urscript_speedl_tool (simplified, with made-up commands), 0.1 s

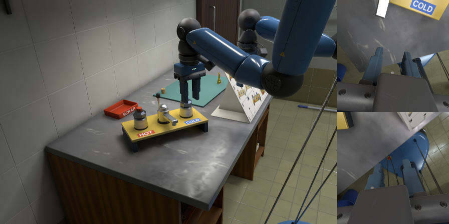R 267 391 996, 0 100 0, 86 0 51, 36. L 55 392 879, 0 100 0, 86 0 52, 35. Base. Camera 601, -2 45 89, 100 5 0

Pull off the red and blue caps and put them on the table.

right: speedl(in_tool([0.000, 0.000, 0.000, 0.00, 0.00, 0.00]), a=5)
right: rq_move(158)
left: speedl(in_tool([0.000, 0.000, 0.000, 0.00, 0.00, 0.00]), a=5)
left: rq_move(159)
set_base([0.029, 0.239, -0.14])
